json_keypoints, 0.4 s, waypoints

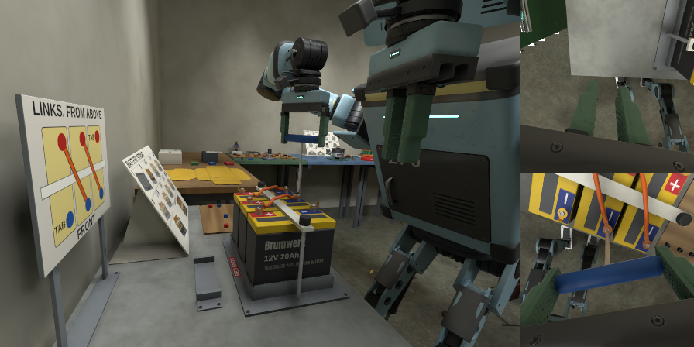R 371 -161 323, 0 0 -100, 41 -91 0, 99. L 471 176 333, -1 0 -100, -34 -94 1, 20. Base. Camera 751 364 352, -44 -88 -19, -90 44 5
{"right": {"points": [370.9, -160.7, 442.7, 346.2, -106.3, 322.9, 394.9, -215.0, 322.6]}, "left": {"points": [471.4, 176.5, 452.6, 463.7, 157.4, 332.7, 477.4, 194.8, 332.5]}, "base": [0.0, 0.0, 0.000]}

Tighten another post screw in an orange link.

{"right": {"points": [370.3, -159.2, 443.3, 317.2, -146.0, 323.4, 423.0, -172.7, 323.2]}, "left": {"points": [471.4, 176.7, 452.7, 463.8, 157.6, 332.8, 477.4, 195.0, 332.6]}, "base": [0.4, 0.5, 0.000]}
